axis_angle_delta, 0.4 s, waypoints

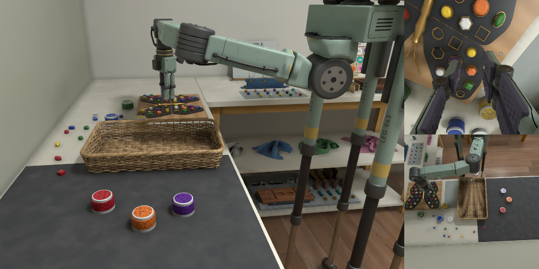R 516 -518 91, 0 0 -100, -24 97 0, 31. Base. Camera 868 635 437, -37 -84 -40, -92 40 0

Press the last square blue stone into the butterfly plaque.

position: 0.0 0.0 0.8; rotation: 1.00 0.08 0.01 0.1
